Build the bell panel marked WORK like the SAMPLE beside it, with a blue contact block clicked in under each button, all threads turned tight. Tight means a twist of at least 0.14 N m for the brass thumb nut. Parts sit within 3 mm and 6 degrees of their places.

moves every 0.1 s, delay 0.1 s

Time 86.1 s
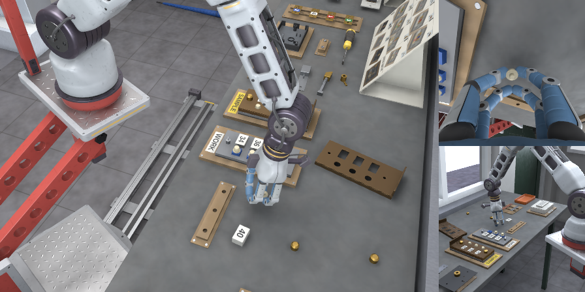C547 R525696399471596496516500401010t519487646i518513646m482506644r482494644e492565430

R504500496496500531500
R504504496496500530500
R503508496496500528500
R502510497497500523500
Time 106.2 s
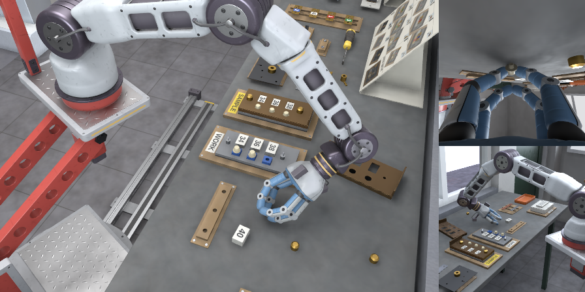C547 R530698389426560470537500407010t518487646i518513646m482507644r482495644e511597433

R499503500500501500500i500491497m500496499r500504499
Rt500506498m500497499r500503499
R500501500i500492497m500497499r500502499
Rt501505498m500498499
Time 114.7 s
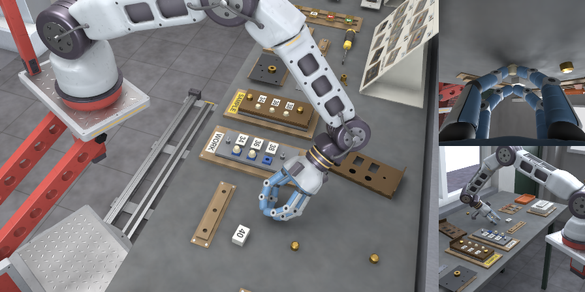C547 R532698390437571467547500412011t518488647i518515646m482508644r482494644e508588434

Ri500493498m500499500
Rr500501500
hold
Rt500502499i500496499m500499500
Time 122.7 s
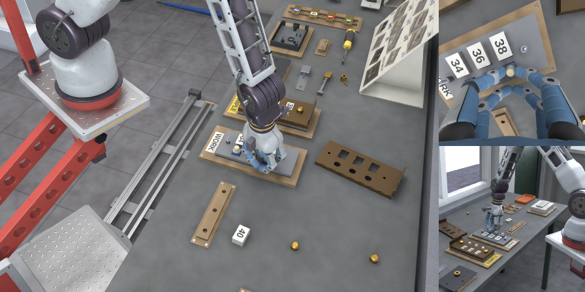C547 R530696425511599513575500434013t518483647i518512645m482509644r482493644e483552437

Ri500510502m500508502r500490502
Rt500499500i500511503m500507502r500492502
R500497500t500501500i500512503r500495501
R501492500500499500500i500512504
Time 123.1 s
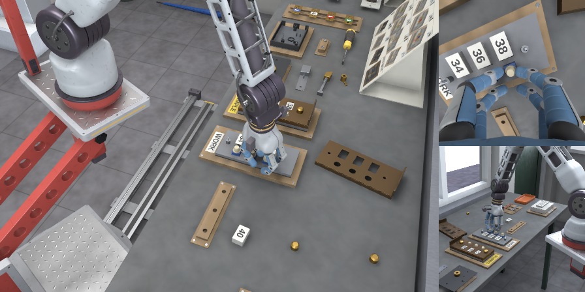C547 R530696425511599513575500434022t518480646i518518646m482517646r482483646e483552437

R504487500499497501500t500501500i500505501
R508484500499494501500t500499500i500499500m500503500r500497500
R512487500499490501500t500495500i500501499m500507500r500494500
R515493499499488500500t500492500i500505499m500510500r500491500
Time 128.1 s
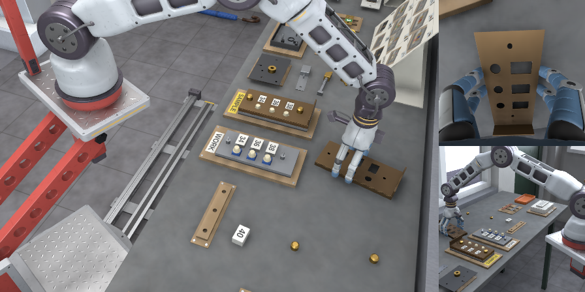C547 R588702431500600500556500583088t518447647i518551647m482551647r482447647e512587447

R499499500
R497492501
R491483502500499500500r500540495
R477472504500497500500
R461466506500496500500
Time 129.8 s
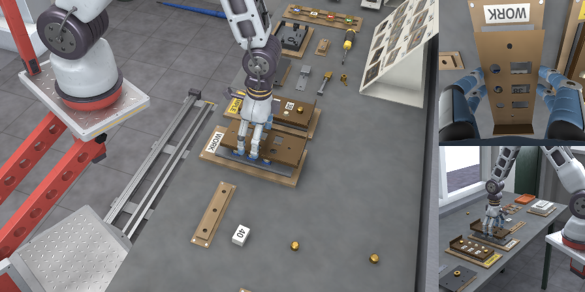C547 R522691440500600500538500593088t518447647i518551647m482551647r482447647e481545451

R500504500500500500500
hold
R500500500
hold
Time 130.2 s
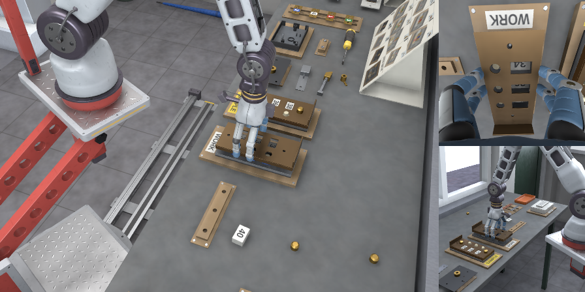C547 R522693440500600500537500593088t518447647i518551647m482551647r482447647e482546451

R500500500
R500500500
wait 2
R500500500
R499502500499500498500
R499503500
R499503500
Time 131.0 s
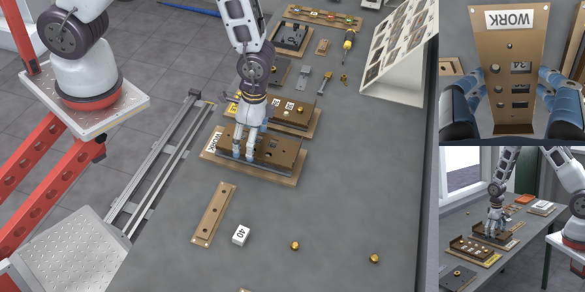C547 R521694440501600499537500593088t518447647i518551647m482551647r482447647e482546451

R499502500
R499503500
R500503500
R500504500
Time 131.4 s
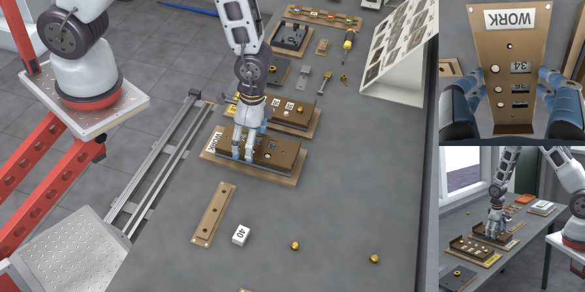C547 R521695440501600499537500593088t518447647i518551647m482551647r482447647e483547451

R500503500
R501503500
R501502499
hold
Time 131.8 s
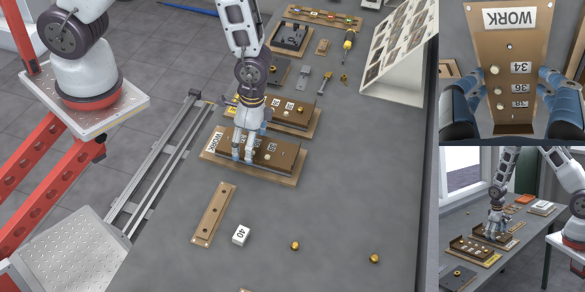C547 R521697440501600499537500593088t518447647i518551647m482551647r482447647e484548450

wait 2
R500501500t500511500i500482499m500482499r500520499
Rt500501500i500500501m500500501r500500501
Rt500499500i500501500m500501500r500499500
hold
Rt500499500i500499500m500499500r500499500
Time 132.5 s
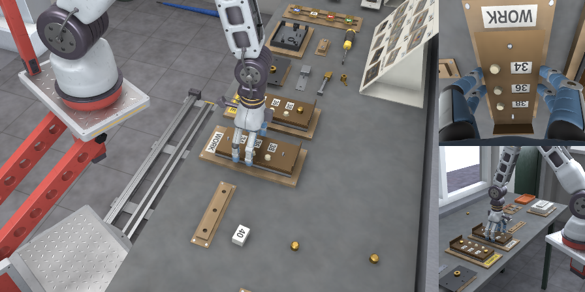C547 R522697440502600499537500593093t518445647i518553647m482553647r482445647e484548450

Rt500499500i500501500m500501500
Rt500495500i500504500m500504500r500496500
Rt500495500i500507500m500507500r500495500
Rm500505500
Rt500499500i500503500r500499500
R501499500500501500500t500506500i500499500m500499500
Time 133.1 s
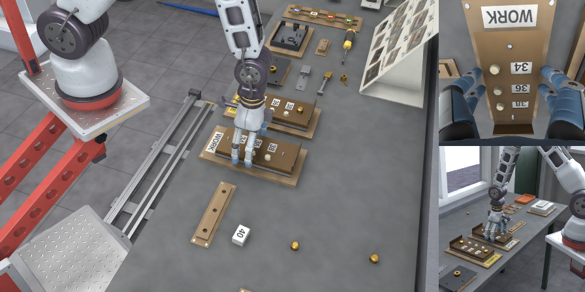C547 R521697440502600499537500593104t518440647i518559647m482559647r482440647e484548450

R501493498500502500500t500509500i500495500m500495500r500505500
R502485493500505499500t500511500i500491500m500492500r500508500
R505475481499514498500t500506500i500489500m500490500r500510500
R508471468499523498500t500494500i500489500m500489500r500511500
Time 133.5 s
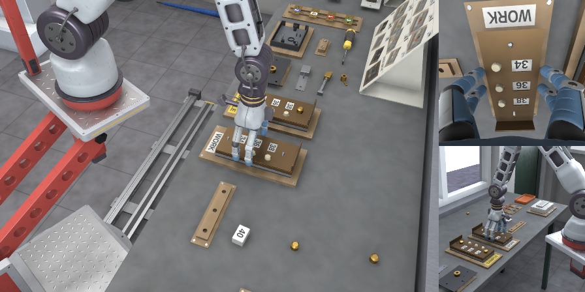C547 R522693438502600499542500591088t518450647i518553647m482554647r482446647e480545450

R510475458498531497500i500489500m500489500r500511500
R511483453497536497500i500489500m500489500r500511500
R511491451496538497500i500489500m500489500r500511500
R511497451496538498500i500488500m500488500r500511500
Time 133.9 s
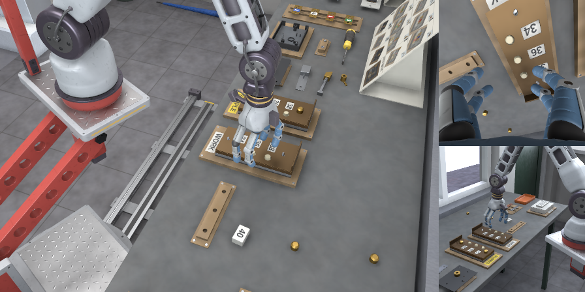C547 R527684421505600494578500563082t518442647i518540647m482541647r482459647e476544443

R511500452496538498500i500488500m500488500r500512500
R511500453496539498500i500488500m500488500r500512500
R511499454495539499500t500512500i500494499m500494499r500506499
R511500454495539500500t500523499i500483495m500483495r500517495
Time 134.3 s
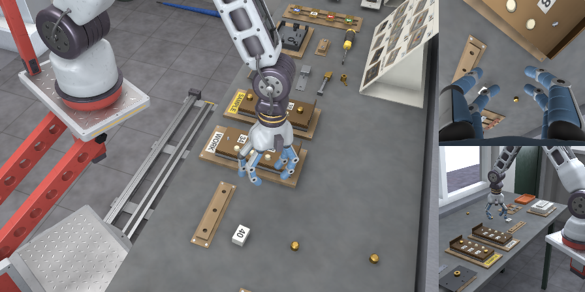C547 R531683401502599487599500513068t518442647i518526647m482527647r482472647e479549436

R512500455495538501500t500507499i500498500m500498500r500502500
R511502455495538501500t500501499i500500501m500500501r500501501
R512509457495538502500t500499500
R512516458496538502500t500507500
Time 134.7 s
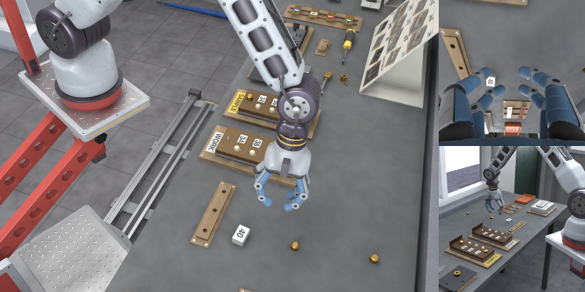C547 R535683385493598482594501467050t518455647i518521646m482521646r482478646e483555429

R511522463497534502500t500510500
R509522469497528501500t500511500
R506518481498517501500t500511500
R503511492499508501500t500511500
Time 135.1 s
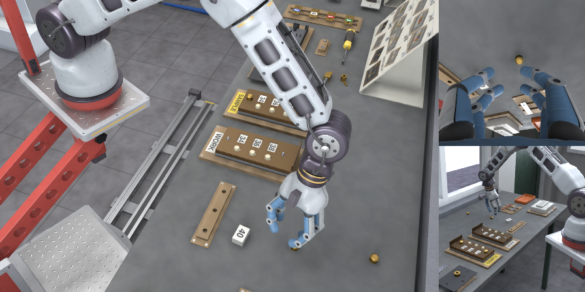C547 R540692368481597484565500424040t518466647i518522647m482523647r482477647e492573418

R500505498t500505499i500493498m500492498r500508498
R501503500t500512496i500480493m500480493r500520493
R500501500t500502500i500502500m500501500r500499500
Rt500501501
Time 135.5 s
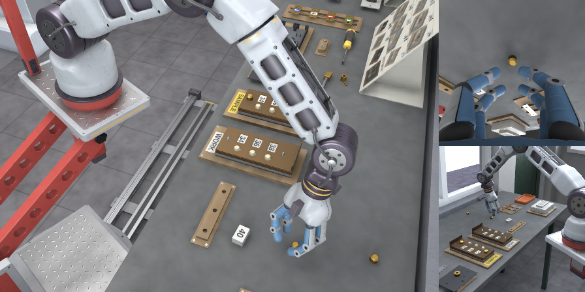C547 R541694367479597484562501422024t518476645i518515645m482515645r482484645e493575418

hold
hold
R500501500
R501505500
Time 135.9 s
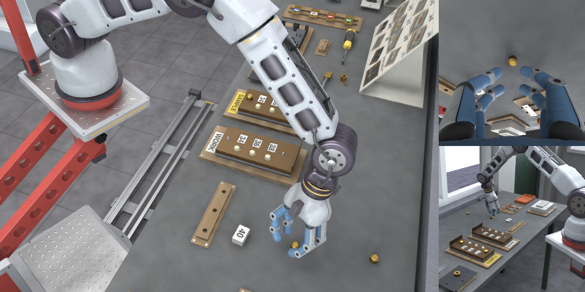C547 R541694367479597484562500422030t518477646i518523646m482522646r482478646e493575418

R501508500
R501509500
R500508499
hold
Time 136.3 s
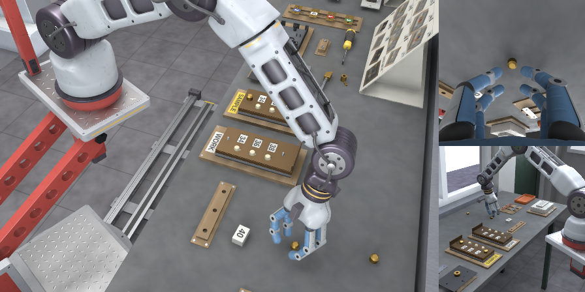C547 R541697367479597484562500422031t518477646i518523646m482522646r482478646e494577417

R500503500
hold
R500500500t500501500i500499500m500499500r500501500
Rt500505500i500496500m500496500r500504500
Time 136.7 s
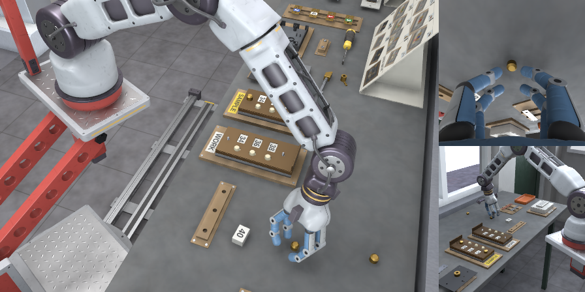C547 R541698367479597484562500422030t518477646i518523646m482522646r482478646e494578417

hold
Rt500504500i500496500m500496500r500504500
Rt500504500i500496500m500496500r500504500
Rt500504500i500496500m500496500r500504500
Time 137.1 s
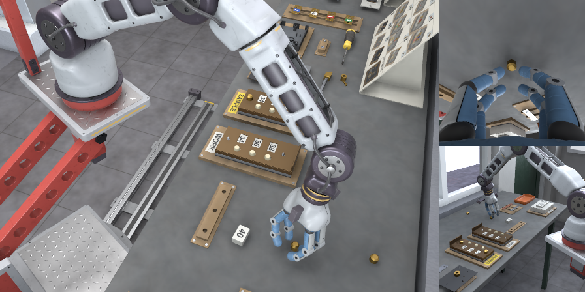C547 R541698367479597484562500422022t518481646i518519646m482519646r482481646e494578417

Rt500504500i500496500m500496500r500504500
Rt500504500i500496500m500496500r500504500
Rt500504500i500496500m500496500r500504500
Rt500504500i500496500m500496500r500504500
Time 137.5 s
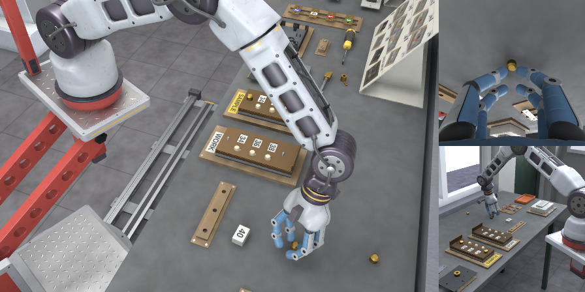C547 R541698367479597484562500422013t518486646i518515646m482514646r482486646e494578417

Rt500501500i500499500m500498500r500502500
Rt500504498i500493497m500493497r500507497
R500501500t500501500i500498500m500499500r500501500
Rt500503499i500496499m500496499r500504499
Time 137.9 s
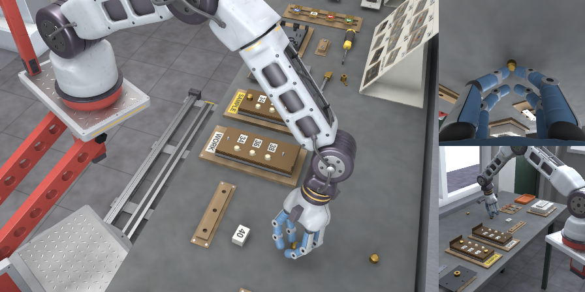C547 R541698367479597484562500422003t518491645i518510645m482509645r482491645e494578417

Rt500506498i500492497m500492497r500508497
Rt500504499i500495498m500494498r500506498
R500501500t500497502i500503502m500503502r500497502
Rm500504502
